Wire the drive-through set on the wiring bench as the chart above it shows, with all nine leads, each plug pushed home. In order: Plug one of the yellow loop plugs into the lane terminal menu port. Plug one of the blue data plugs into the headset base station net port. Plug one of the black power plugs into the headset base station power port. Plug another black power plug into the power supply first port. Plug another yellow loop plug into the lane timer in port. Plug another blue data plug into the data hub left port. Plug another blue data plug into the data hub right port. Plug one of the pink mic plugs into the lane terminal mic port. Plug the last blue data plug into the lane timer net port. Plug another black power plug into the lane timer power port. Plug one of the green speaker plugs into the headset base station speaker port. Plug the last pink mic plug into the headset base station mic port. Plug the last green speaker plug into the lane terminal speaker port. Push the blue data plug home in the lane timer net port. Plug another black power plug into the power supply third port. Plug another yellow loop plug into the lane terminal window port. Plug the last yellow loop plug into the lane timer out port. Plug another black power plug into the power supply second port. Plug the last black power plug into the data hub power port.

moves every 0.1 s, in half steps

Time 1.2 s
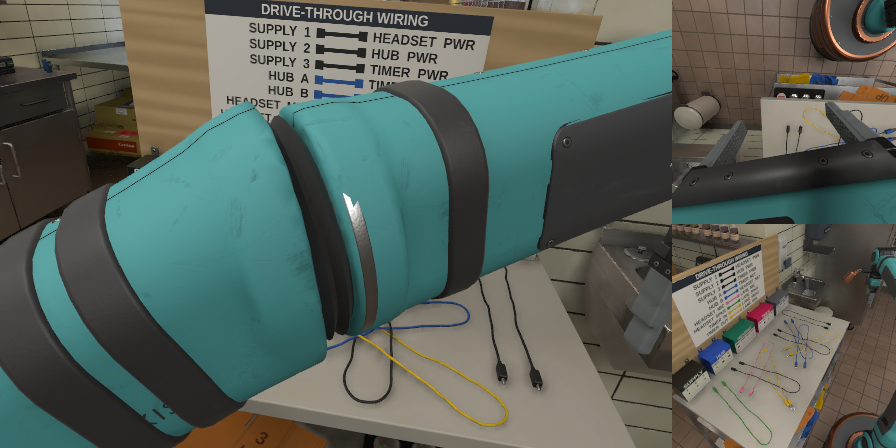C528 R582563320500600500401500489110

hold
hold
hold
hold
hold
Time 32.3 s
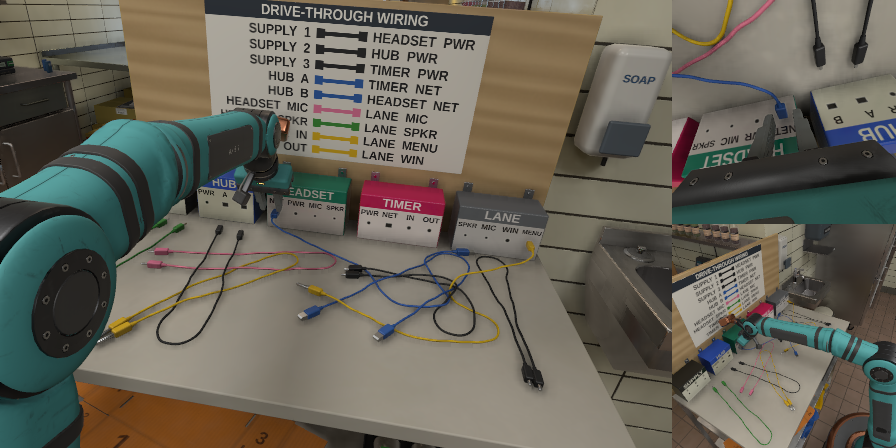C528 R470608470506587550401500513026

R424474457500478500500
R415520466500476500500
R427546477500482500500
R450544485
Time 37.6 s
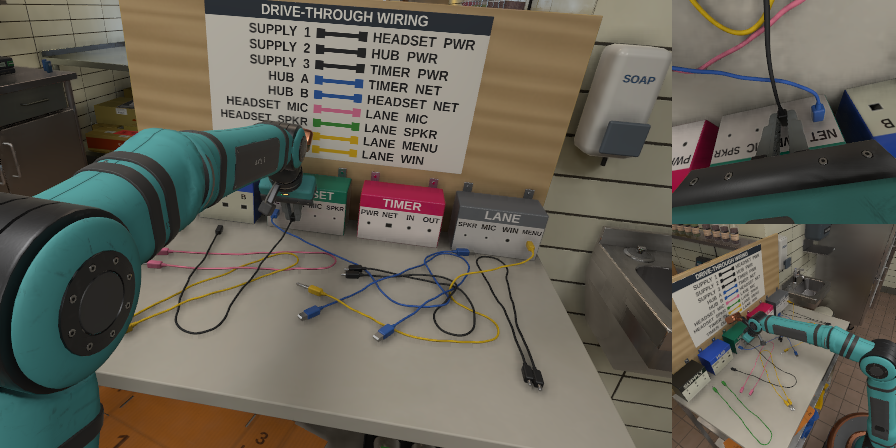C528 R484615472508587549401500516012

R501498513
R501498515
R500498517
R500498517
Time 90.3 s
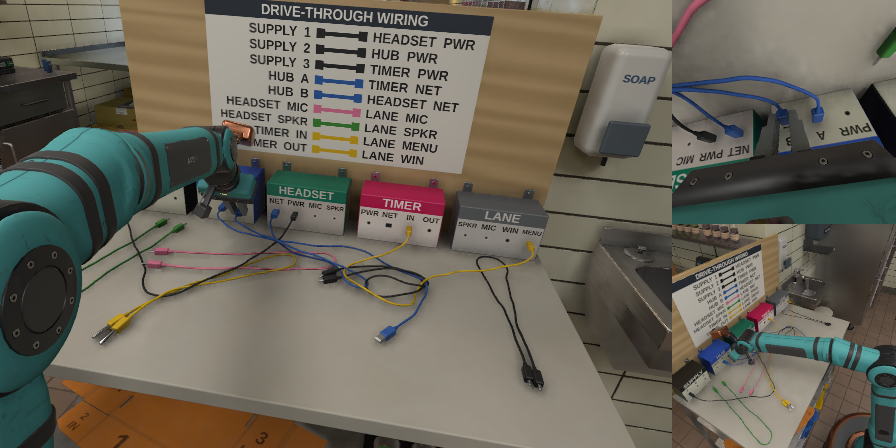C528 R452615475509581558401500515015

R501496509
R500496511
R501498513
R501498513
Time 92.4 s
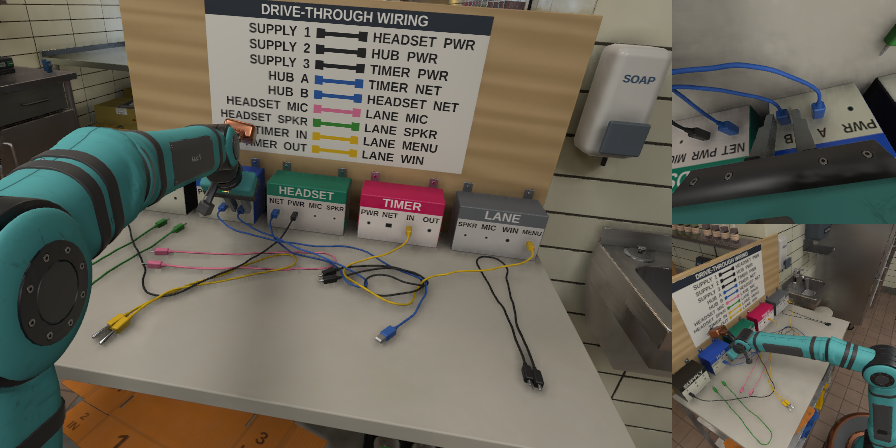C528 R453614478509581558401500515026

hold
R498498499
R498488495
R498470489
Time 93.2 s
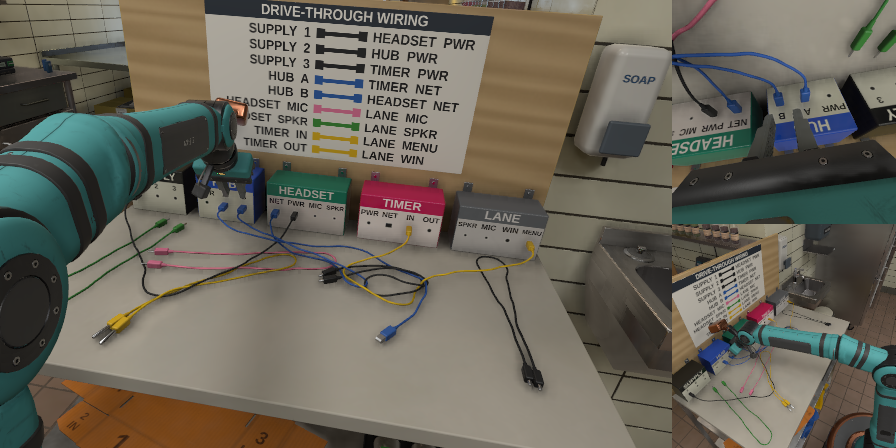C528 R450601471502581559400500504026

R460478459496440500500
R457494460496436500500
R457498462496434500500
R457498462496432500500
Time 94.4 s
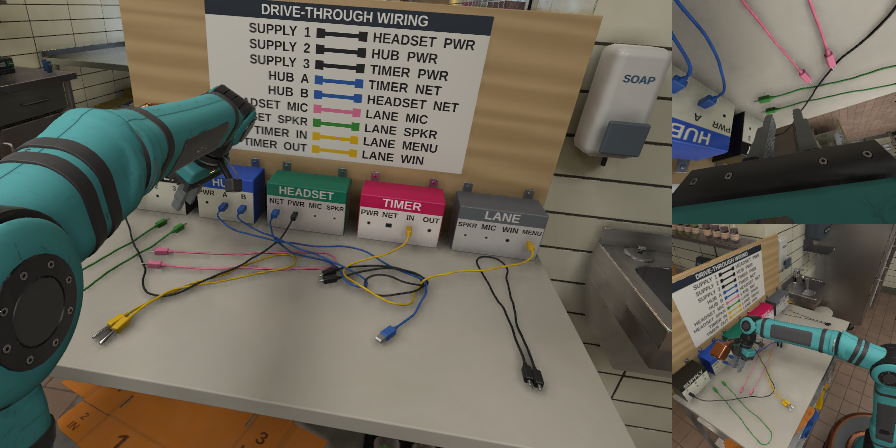C528 R427601450451585519465501406026

R453526459497434497500
R452546456497438497500
R457556460497448497500
R467554468499464497500
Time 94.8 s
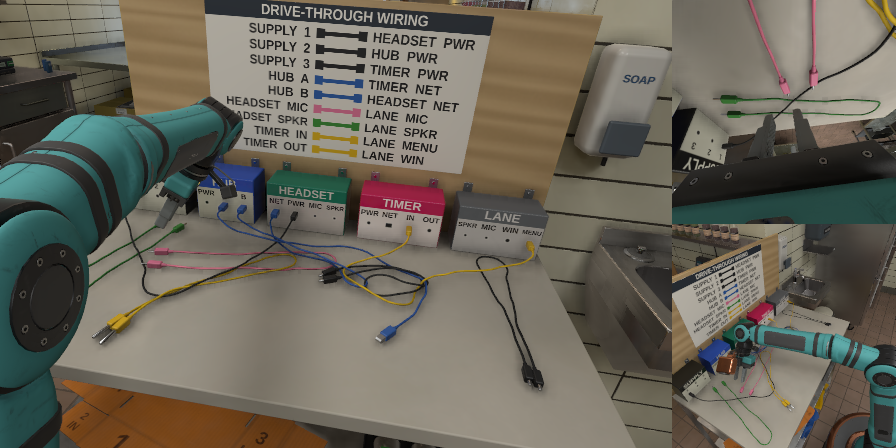C528 R419609443450587500501501400026

R479540481498480499500
R491520490
hold
R499500497500498500500
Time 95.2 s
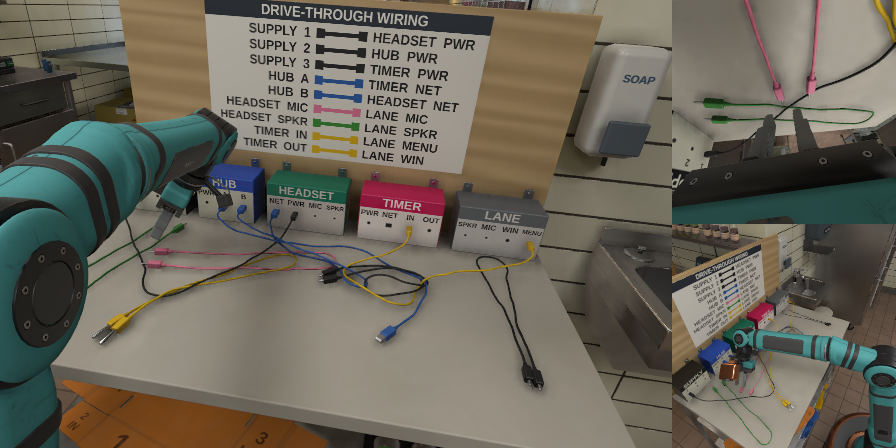C528 R417613442450587497507500400026

hold
R501498498500500500500
R501504498
R501516498500500500500
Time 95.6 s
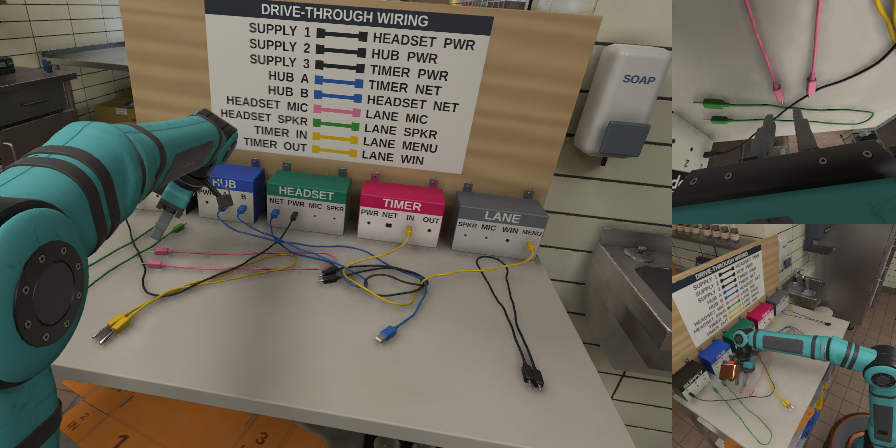C528 R417614442450587496507500400026

R502532501500498500500
R501544503
R501546503500498500497
R502540501
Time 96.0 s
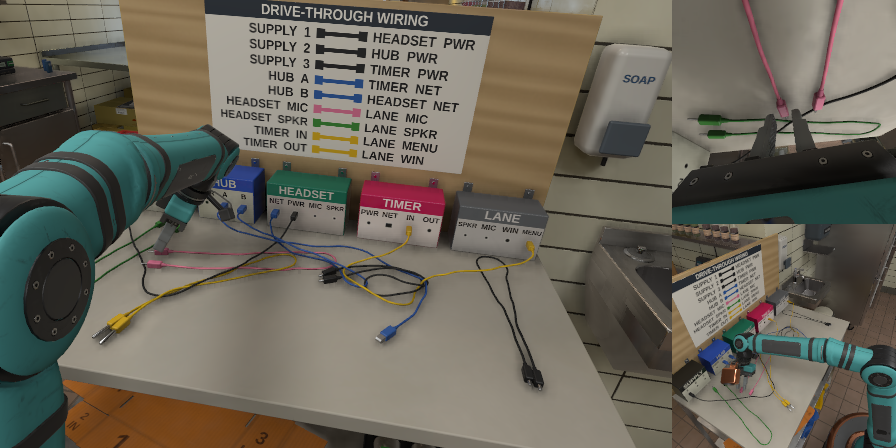C528 R417622442450586495509500400023

R503526499
R501512498
hold
hold
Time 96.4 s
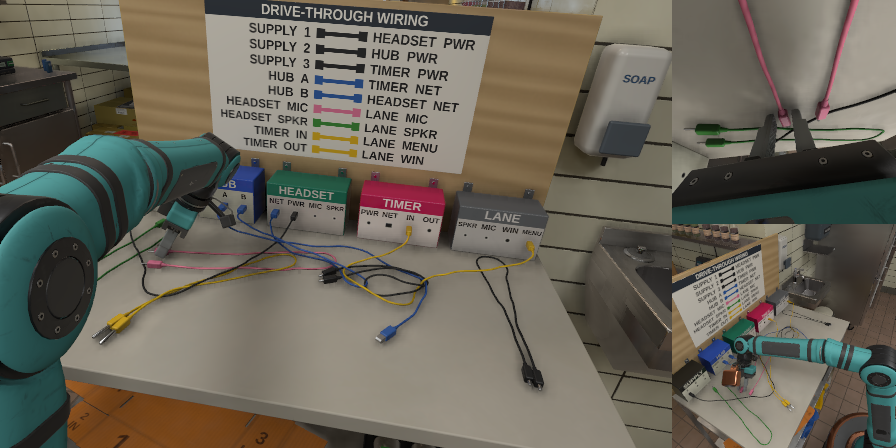C528 R417624442450586496509500400023

R501498498501498498477
hold
hold
R499498497
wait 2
R497478497500502500500
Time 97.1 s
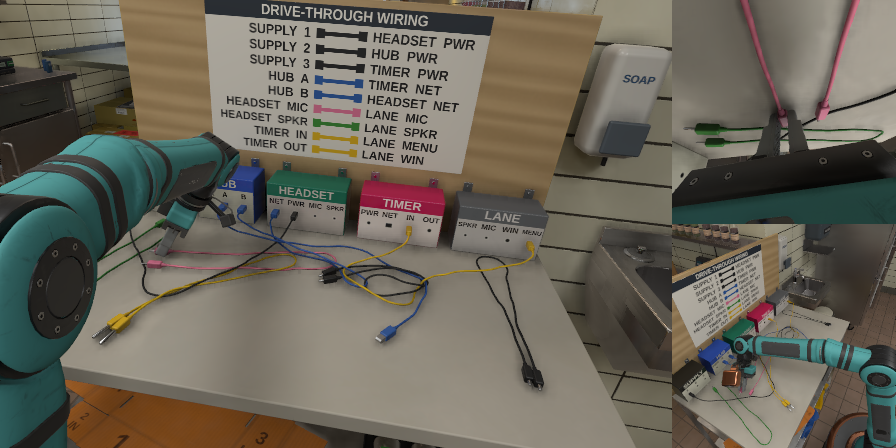C528 R417624442451587495510500400012

R496456494500504500500
R493424491500506500500
R490398488502508501500
R488378487502512501500
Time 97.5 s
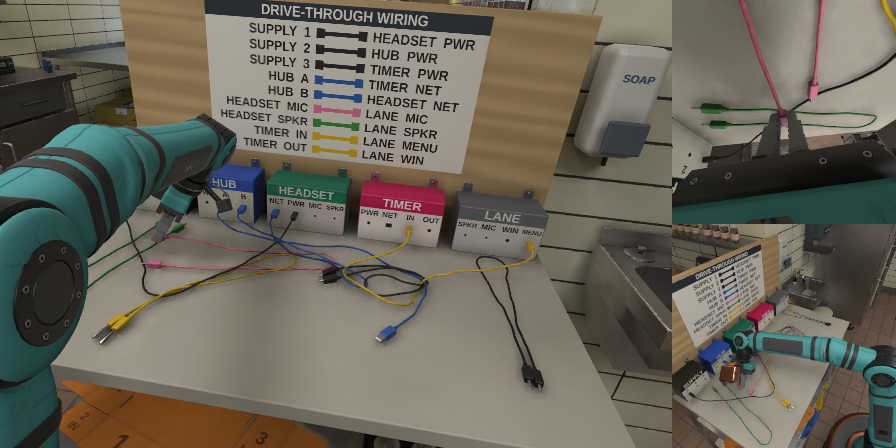C528 R416613441451587497506500400012

R488368487500516500500
R488362487500522500500
R489362485500526500500
R487362484501532503500
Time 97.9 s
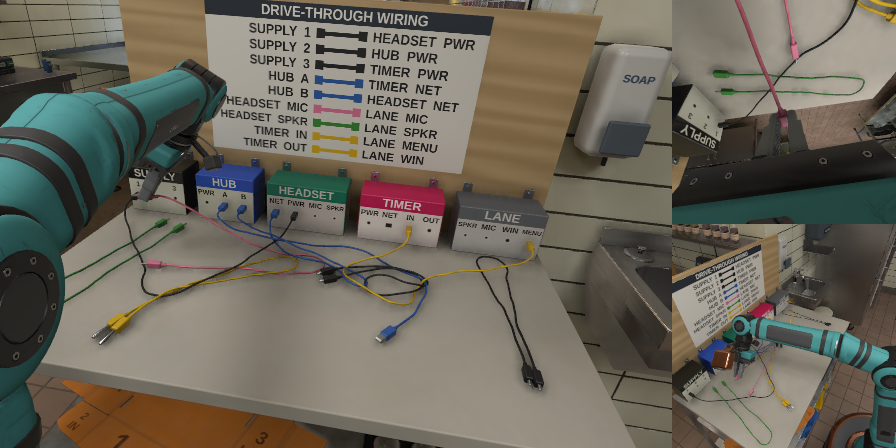C528 R414589439451587503493500400012

R489362485501538503500
R489362485502542501500
R490362486500544500500
R489362485500544500500
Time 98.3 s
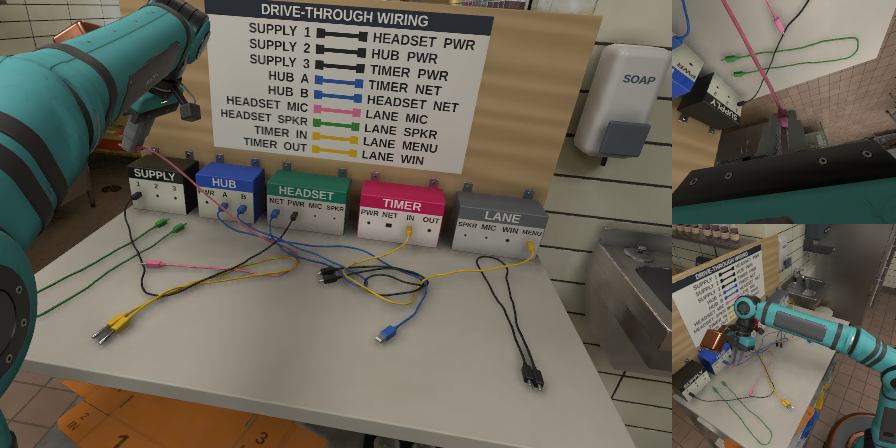C528 R412564437453587516468500405012

R490364486502544501500
R490372486502542501500
R492384486502538501500
R493408489500528500500
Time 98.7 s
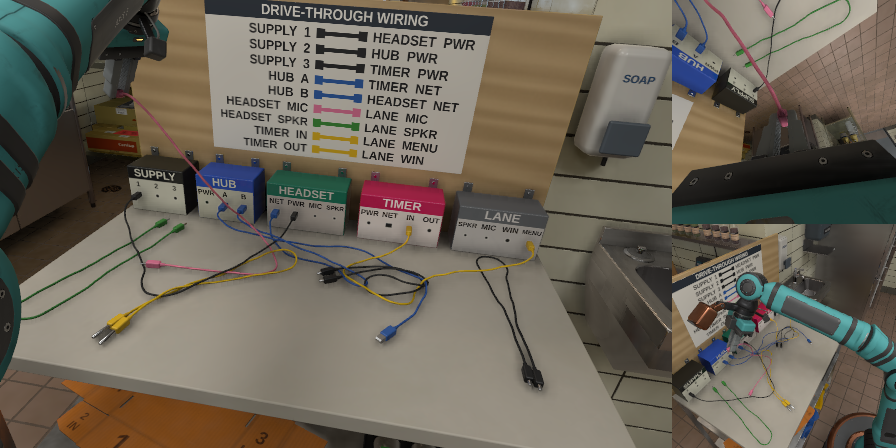C528 R411540435459587528444500417012

R496436494500520500500
R497466497
hold
hold
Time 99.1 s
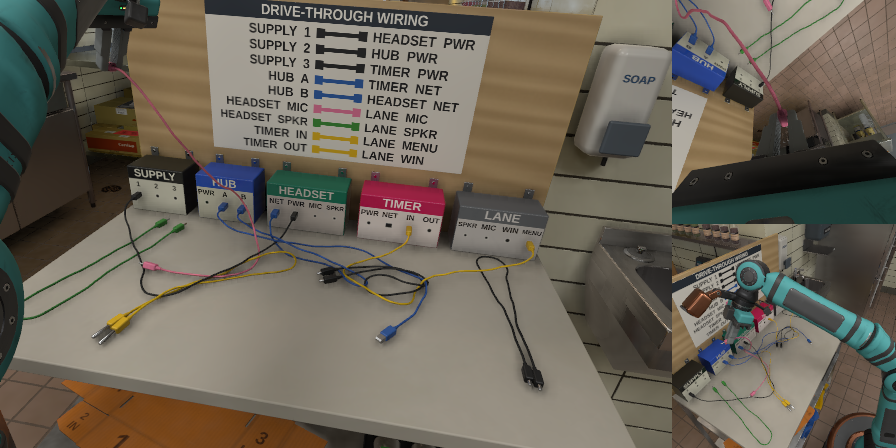C528 R410532434461587531437500422012

hold
hold
hold
R516508502500504500500
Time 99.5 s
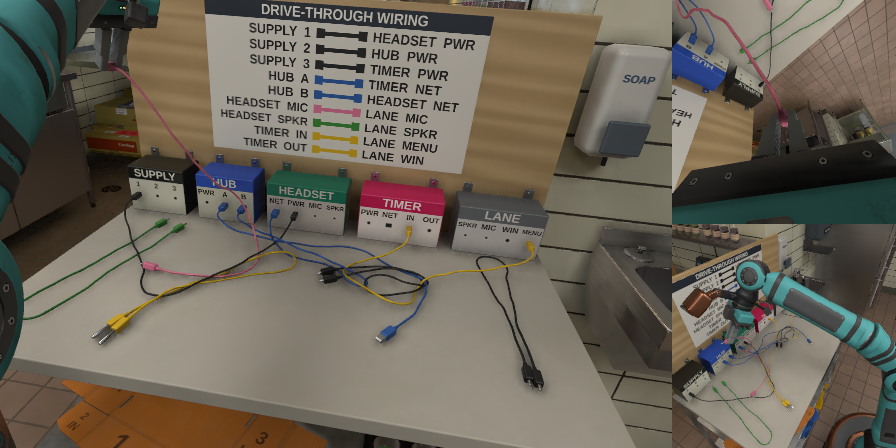C528 R410532434461587531437500422012

R538522508500510500500
R569540515500518500500
R593556524503524499500
R611568529503528499500
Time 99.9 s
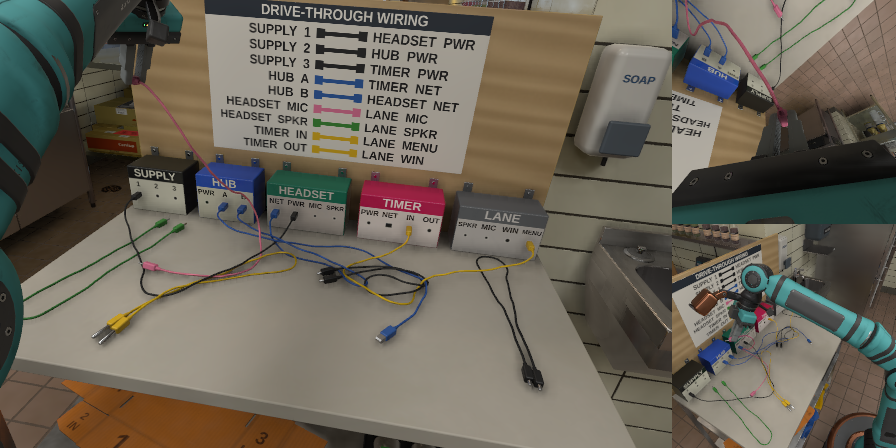C528 R421539437464586535430500429012

R619574530501530498500
R624576529501532498500
R625576532501532498500
R625576532501532498500
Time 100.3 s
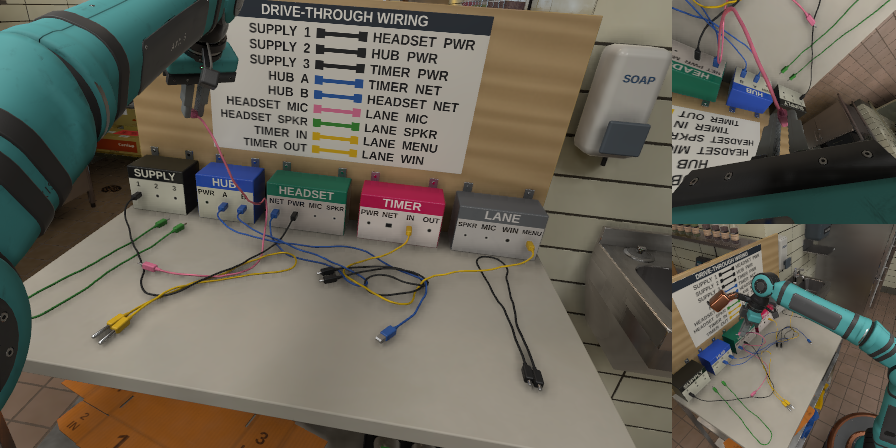C528 R443553443471586542418500443012

R625578532501532498500
R623578531501532498500
R623576531501532498500
R623576531501532498500
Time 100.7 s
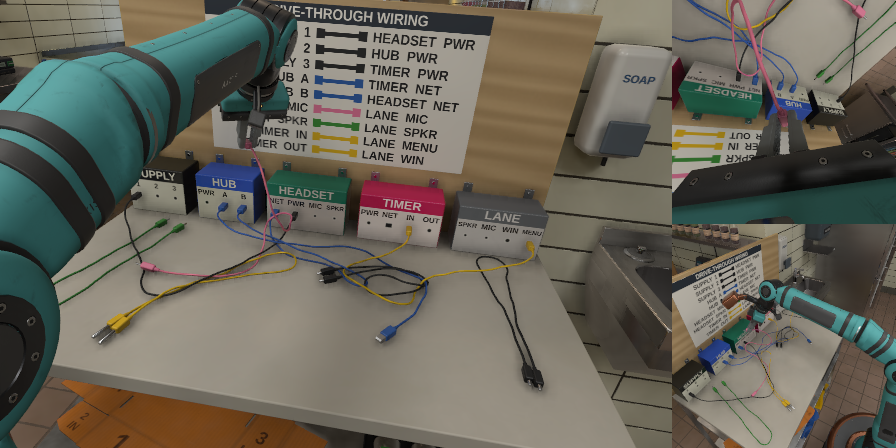C528 R465568449480586546408500461012

R625576532501532498500
R625576530501532498500
R629572527501532498500
R632564520501530498500
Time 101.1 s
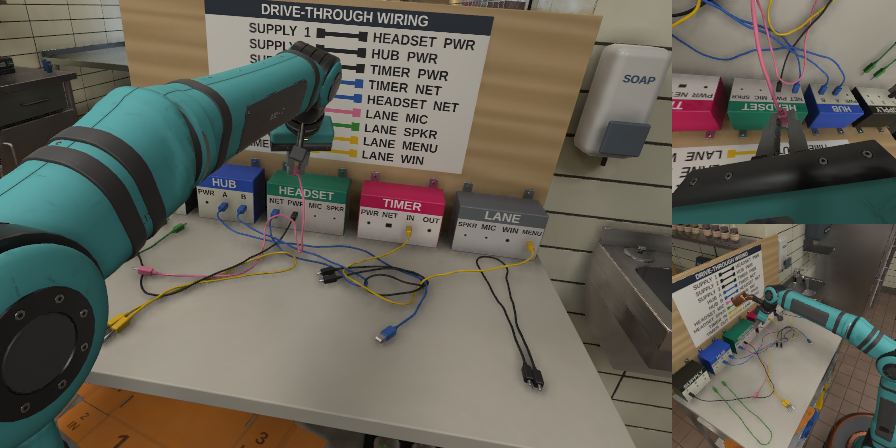C528 R488582455489586549402500480012

R636556515501526498500
R639548505501524498500
R642540498501520498500
R644532488500518500500
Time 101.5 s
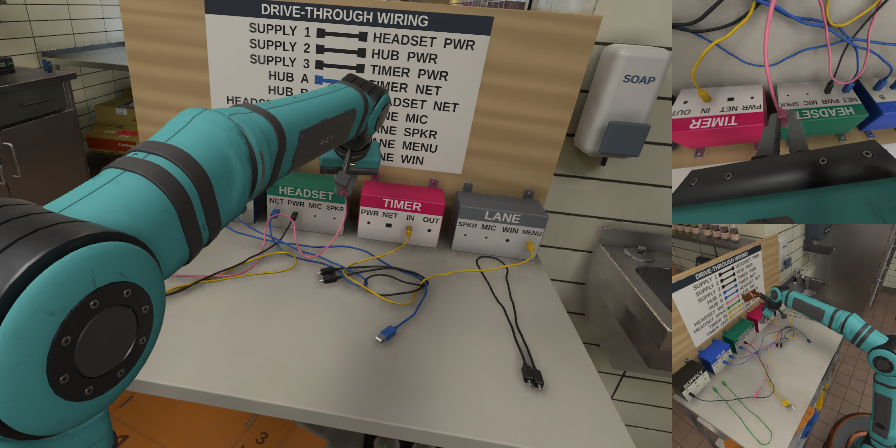C528 R514592457497586551400500495012

R644524481500516500500
R643518477499514497500
R643512473499512497500
R642510470501510498500
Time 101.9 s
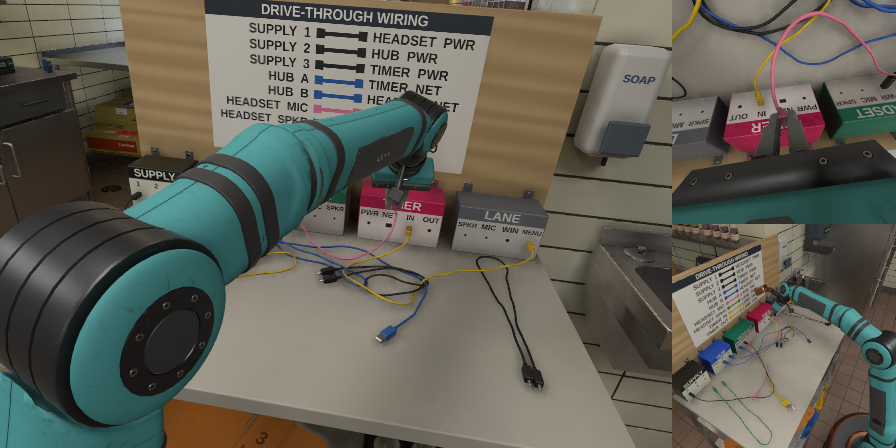C528 R540596453502586550400500504012

R642508468501510498500
R644510469501510498500
R644510469500512500500
R643514473500512500500
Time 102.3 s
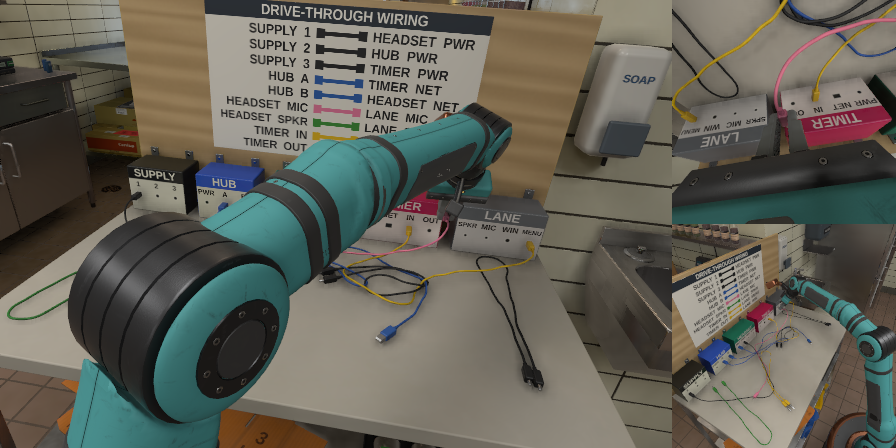C528 R567598448505586550401500510012

R637522477500510500500
R611546495499508497500
R581568511
R545570523
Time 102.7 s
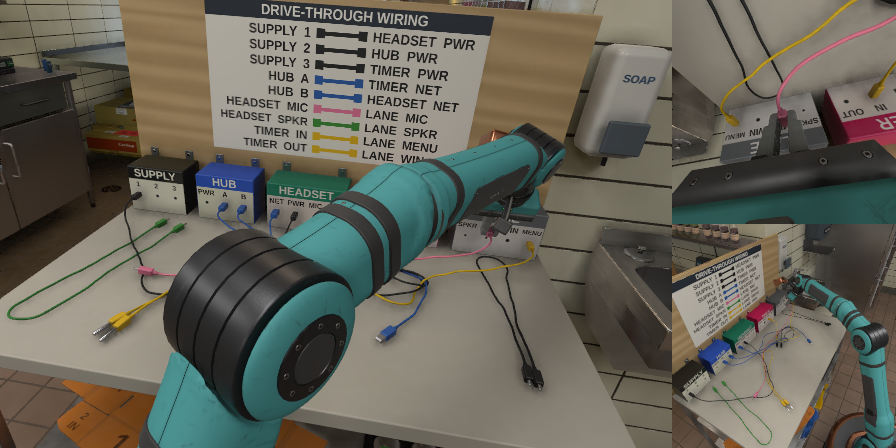C528 R588606447507587550401500515012

R520554520501502498500
R505530510
hold
hold
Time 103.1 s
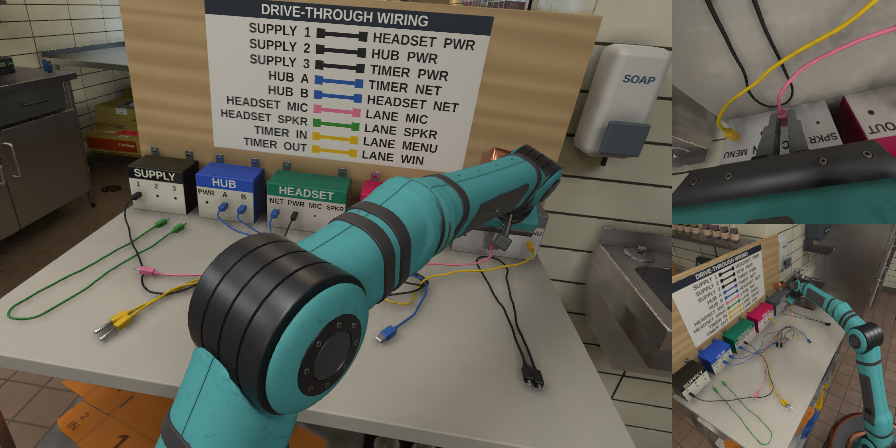C528 R591614450509586550401500516012

R498496499
hold
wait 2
R497494497
hold
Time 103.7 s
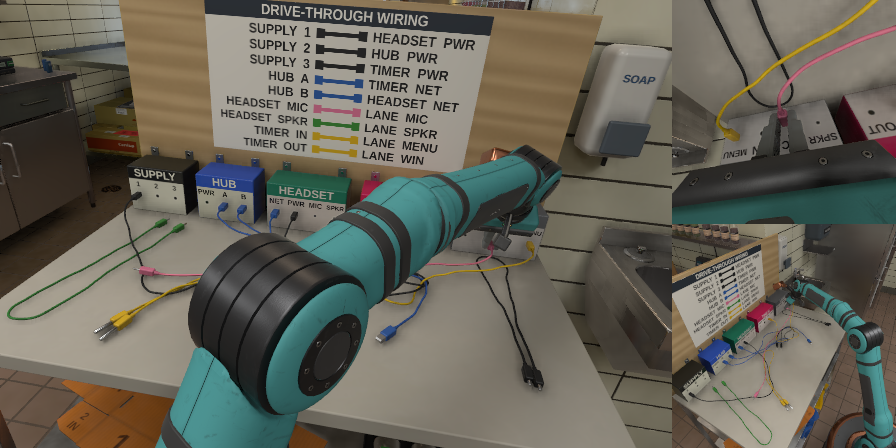C528 R591614450509586550401500516012

hold
hold
R498496499
R497498503
R497500507
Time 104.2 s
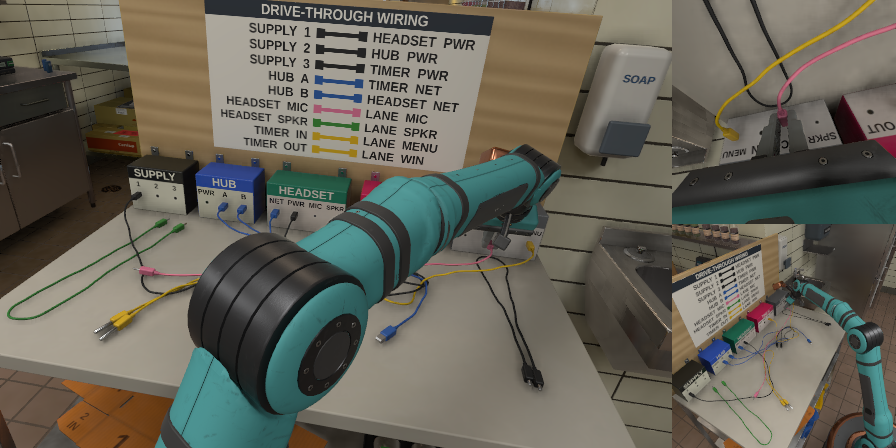C528 R591614450509586550401500516012

R498500510
R498498510
R498498510
R498498510
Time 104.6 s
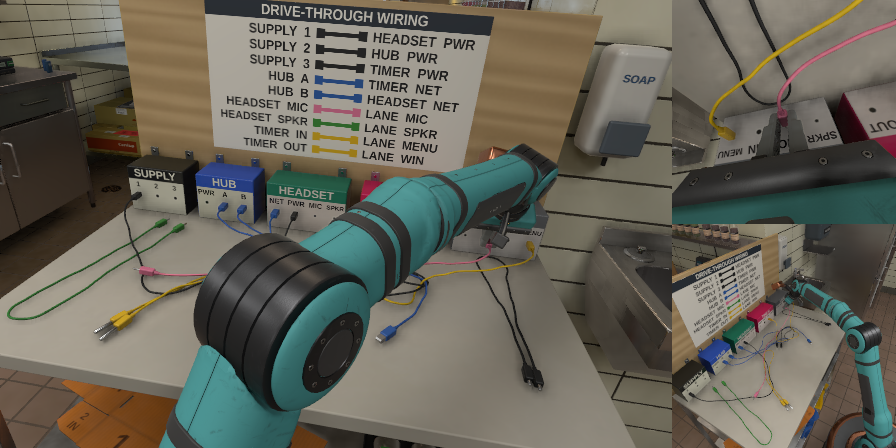C528 R591615452509587549401501516012

R500498511
R500496513
R500494513
R500494513
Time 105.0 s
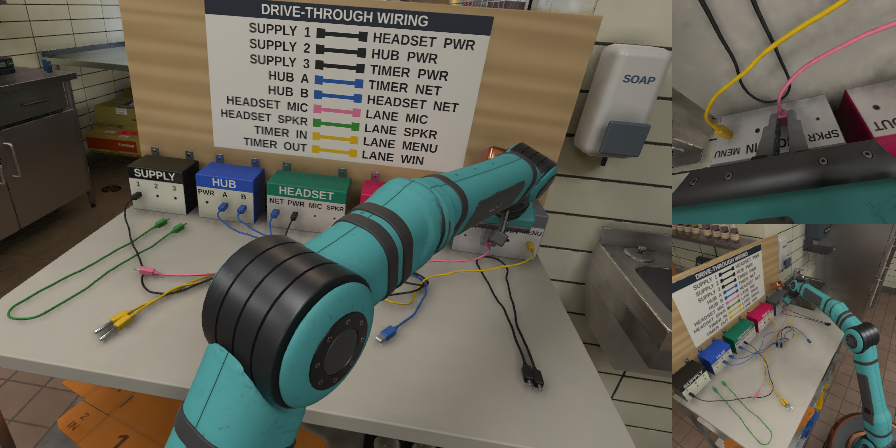C528 R591615454508587549401500516012

R500494513
R501496515
R502496518
R501496520
